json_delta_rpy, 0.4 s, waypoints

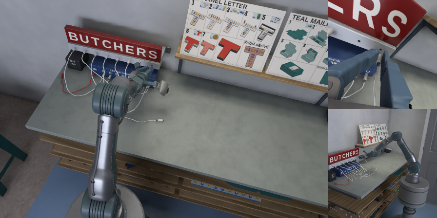R 777 -69 175, 90 -23 -38, -17 -97 18, 11. Base. Camera -221 -194 1255, 57 1 -82, 13 -99 7

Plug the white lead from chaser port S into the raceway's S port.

{"arm": {"position": {"x": 12.9, "y": -3.0, "z": 0.7}, "rotation": {"roll": 0.3, "pitch": 0.1, "yaw": 0.6}, "grip": 0.00}, "base": {"forward": -0.1, "left": -0.2, "turn_left": 0.0}}
